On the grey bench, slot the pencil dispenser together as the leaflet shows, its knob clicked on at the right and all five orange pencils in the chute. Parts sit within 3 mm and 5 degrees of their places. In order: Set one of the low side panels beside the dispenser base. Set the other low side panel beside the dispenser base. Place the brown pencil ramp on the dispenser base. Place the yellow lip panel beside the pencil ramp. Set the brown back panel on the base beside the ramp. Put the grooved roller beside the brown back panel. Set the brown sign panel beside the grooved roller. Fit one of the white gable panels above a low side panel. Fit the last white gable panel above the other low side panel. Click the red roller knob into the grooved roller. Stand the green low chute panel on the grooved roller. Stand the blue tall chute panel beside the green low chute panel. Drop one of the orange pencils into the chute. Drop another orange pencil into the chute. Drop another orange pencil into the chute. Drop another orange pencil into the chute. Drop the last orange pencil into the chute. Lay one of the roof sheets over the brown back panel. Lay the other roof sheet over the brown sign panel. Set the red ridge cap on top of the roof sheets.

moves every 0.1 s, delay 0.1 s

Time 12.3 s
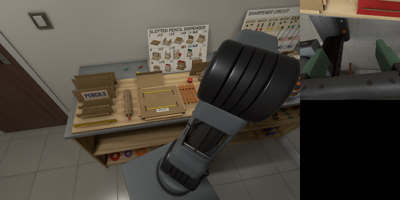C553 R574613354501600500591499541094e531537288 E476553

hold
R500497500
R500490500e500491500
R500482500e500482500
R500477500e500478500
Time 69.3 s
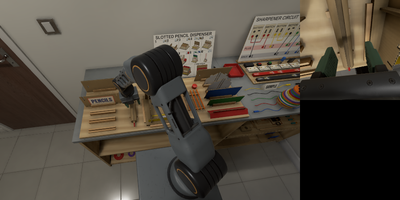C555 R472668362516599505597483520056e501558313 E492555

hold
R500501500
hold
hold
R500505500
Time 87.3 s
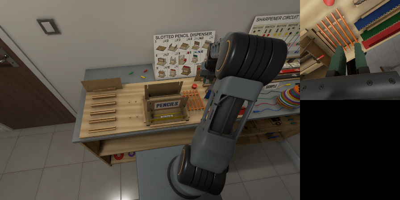C555 R578640383515599507595487473020e547548309 E492555

R530503514506529499500
R530505514505528499500
R530506514505529498500
R530507514506529498500
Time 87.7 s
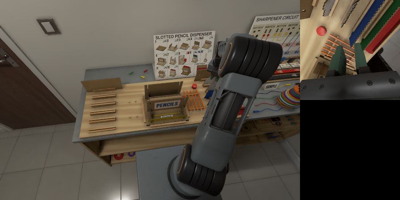C555 R591641389520598508574490434020e553553315 E492555

R530508514506529499500
R530508514505529499500
R528507513505527499500
R524506511505524499500
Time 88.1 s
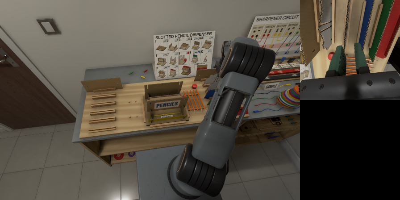C555 R604644395524597505538496408020e559561322 E492555

R518505508504518499500
R513504506502512499500
R506501503501506500500
hold
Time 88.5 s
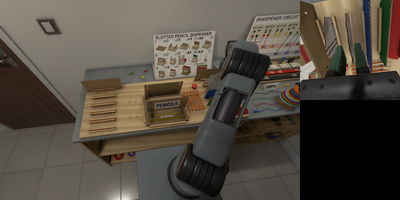C555 R611646399526596504515500401020e563568326 E492555

hold
R500500500
hold
R500503500
R500507500
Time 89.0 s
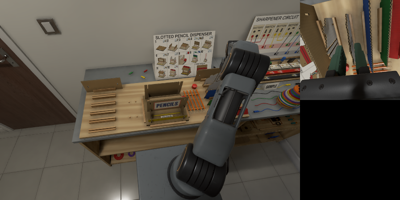C555 R611646399526596504514500401020e563568326 E492555

R500514501
R500520501
R500522501
R499520500500500500480
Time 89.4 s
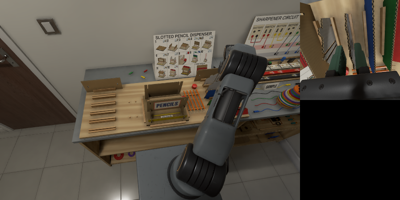C555 R611653399526596504514500401020e564571328 E492555

R499515500
R500510500
R500505500
hold
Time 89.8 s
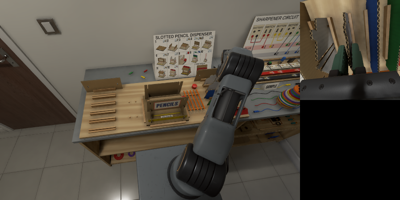C555 R611659399526596504514500401008e565574329 E492555

hold
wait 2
R500496500
R500490500
R500480500
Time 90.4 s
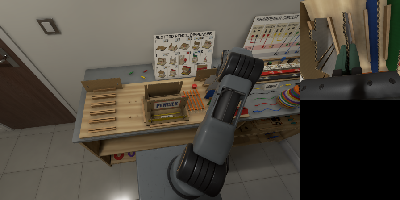C555 R611659399526596504514500401004e565574329 E492555

R500470500
R500459500
R500450500
R498447499
